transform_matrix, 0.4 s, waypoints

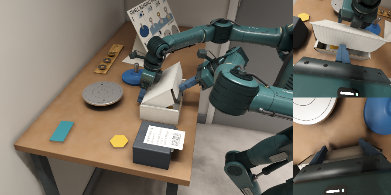R 621 -16 37, 24 -1 -97, 0 -100 1, 100. L 465 16 108, 76 1 -65, 0 -100 -1, 0. Base. Camera 421 780 609, 19 -79 -59, -97 -24 1
right matrix: 0.970 0.005 0.243 0.621 0.006 -1.000 -0.006 -0.016 0.243 0.007 -0.970 0.037; gripper: 0.100
left matrix: 0.651 0.001 0.759 0.465 -0.006 -1.000 0.006 0.016 0.759 -0.008 -0.651 0.108; gripper: 0.000
base: 0.000 0.000 0.000

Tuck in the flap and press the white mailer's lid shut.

right matrix: 0.908 0.013 0.419 0.625 0.015 -1.000 0.000 -0.015 0.419 0.006 -0.908 0.038
left matrix: 0.679 -0.001 0.734 0.460 -0.007 -1.000 0.005 0.016 0.734 -0.008 -0.679 0.088
